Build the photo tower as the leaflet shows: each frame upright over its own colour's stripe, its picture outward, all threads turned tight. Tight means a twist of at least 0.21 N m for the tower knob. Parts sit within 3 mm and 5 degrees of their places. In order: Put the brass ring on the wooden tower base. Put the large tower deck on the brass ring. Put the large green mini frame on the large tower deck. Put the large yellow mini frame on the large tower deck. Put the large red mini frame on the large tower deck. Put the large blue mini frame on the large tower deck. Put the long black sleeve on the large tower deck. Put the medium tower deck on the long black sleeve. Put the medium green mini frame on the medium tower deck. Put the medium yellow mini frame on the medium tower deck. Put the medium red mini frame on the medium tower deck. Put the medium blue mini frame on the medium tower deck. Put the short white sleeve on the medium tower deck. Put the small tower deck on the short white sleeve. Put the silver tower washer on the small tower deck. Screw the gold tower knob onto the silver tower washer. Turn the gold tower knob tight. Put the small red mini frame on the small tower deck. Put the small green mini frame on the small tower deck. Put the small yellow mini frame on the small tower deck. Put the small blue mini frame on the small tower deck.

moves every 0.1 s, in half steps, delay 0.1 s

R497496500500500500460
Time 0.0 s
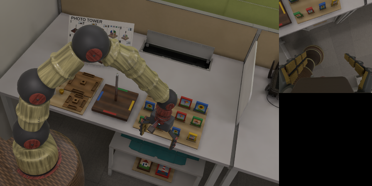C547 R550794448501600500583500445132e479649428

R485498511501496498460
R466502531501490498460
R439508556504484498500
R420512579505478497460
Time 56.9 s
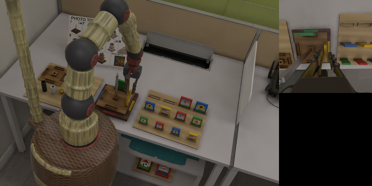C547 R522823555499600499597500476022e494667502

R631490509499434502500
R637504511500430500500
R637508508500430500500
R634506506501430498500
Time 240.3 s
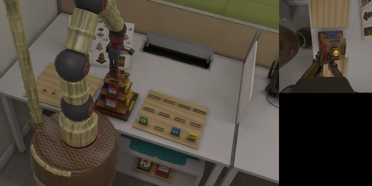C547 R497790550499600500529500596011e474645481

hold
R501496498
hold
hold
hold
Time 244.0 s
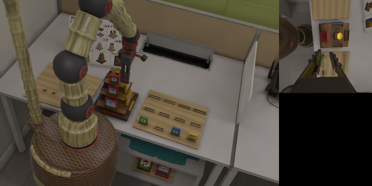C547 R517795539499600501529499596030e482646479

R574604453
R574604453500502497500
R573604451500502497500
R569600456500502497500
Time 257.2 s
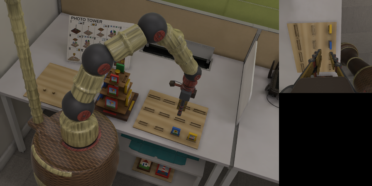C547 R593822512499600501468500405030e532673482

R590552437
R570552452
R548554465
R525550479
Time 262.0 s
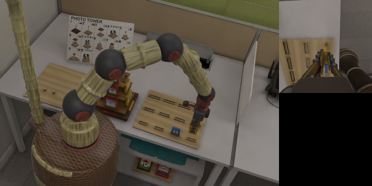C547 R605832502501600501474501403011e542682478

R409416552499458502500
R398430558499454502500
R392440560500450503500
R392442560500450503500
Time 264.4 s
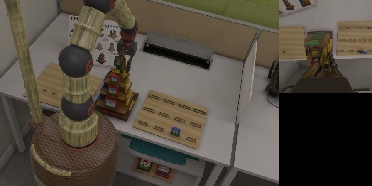C547 R511790557501600500596499471011e480648488

hold
hold
hold
R504498495
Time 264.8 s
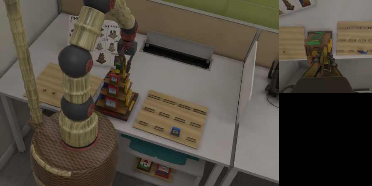C547 R511790558501600500596499471011e481648488

hold
R504498495
hold
hold
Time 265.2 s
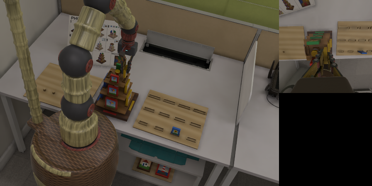C547 R512790557501600500596499471011e481648488

hold
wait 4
R500508497500500503500
R500520497
R501524496500500503500
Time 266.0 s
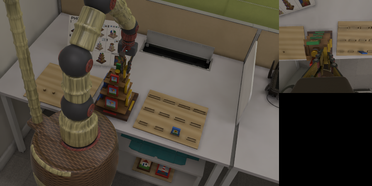C547 R512792557500600500596500471011e482649490

R500518497
R500514497
R498514496
R501512496
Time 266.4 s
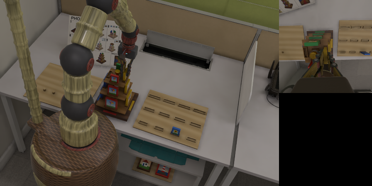C547 R512797557499600500596501471011e483651492

R501510496
hold
R500500497
hold
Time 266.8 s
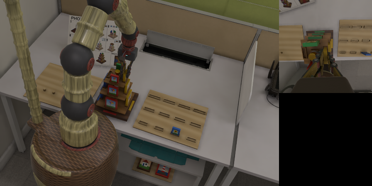C547 R512798557499600500596501471011e483651493

hold
hold
R501498498500500500511
hold
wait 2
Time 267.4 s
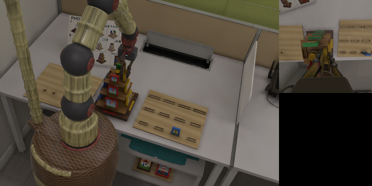C547 R512799557499600500596501471011e483652493

hold
hold
R501496496
hold
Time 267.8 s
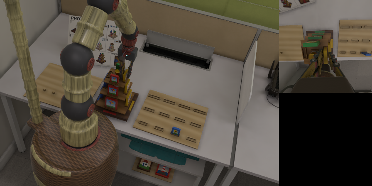C547 R512798557499600500596501471022e483652493

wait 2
R500474497
R501448496502500501508
R512418489502494501500
R529412478500484500500
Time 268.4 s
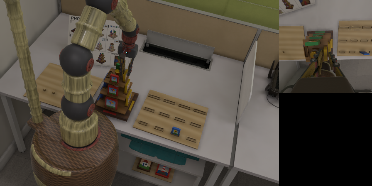C547 R512790557499600500596501472022e481648487

R565442458500464500500
R594490438500446500500
R607536428499438502500
R605562431500440500500
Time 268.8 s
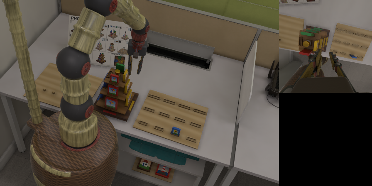C547 R528785546498600501600502504030e486646481

R599574432498442499500
R596576432500442497500
R596574432501442496500
R596576432503442497500
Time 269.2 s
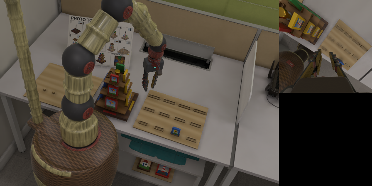C547 R548801533498600500590502543030e500653484

R598574434501442498500
R598576434500444497500
R596576432500444497500
R595576434501444496500
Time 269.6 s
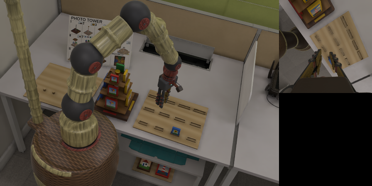C547 R568816520498600500567501575030e517663485

R590570437503446497500
R580568445500452497500
R560564457500462497500
R540562471500474497500
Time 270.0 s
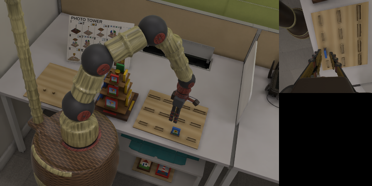C547 R584830509498600500539500592030e532675483

R520552483500486497500
R506540492500494497500
R500520497
R498506499
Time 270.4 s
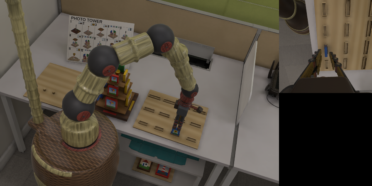C547 R587839507499600500533500595030e537681483

hold
hold
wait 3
R494496500
hold
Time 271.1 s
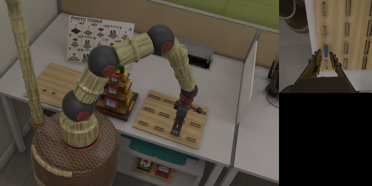C547 R587839507499600500533500595030e537681483

R494496500
R497496500
hold
hold
hold
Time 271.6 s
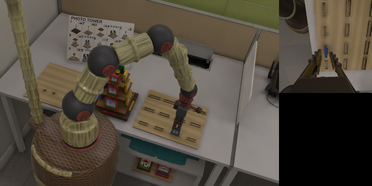C547 R587839507499600500533500595030e536681483

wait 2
R500516500
R502536501498498499500
R499548502
R499542502
R497532500
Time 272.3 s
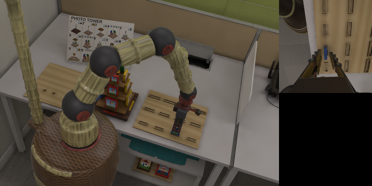C547 R588847508499600499532501595030e540688485

R497522497
R496510499
hold
hold
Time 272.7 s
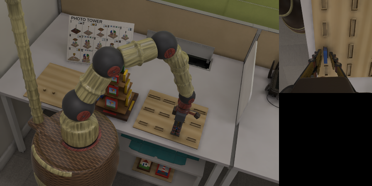C547 R587851508500600500532501595030e541690486

R498496499501500498470
hold
hold
hold
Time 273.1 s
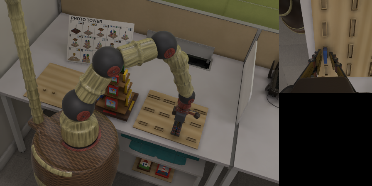C547 R588851508500600500532500595030e541690486

hold
hold
hold
hold
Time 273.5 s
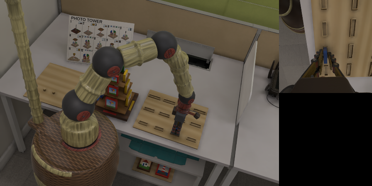C547 R588851508500600500532500595012e541690486

hold
hold
hold
hold
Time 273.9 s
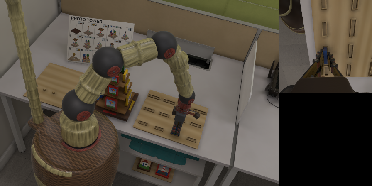C547 R588851508500600500532500595011e541690486

R497474500
R494450500500502500500
R486420507500506500500
R470406514499512502500
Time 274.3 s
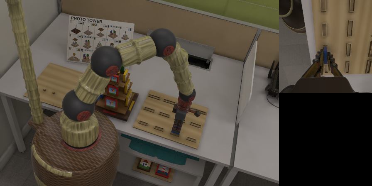C547 R587843508500600500534500594011e537683484

R447400529499522502500
R424406543499532502500
R411410550499538502500
R408412553499540502500
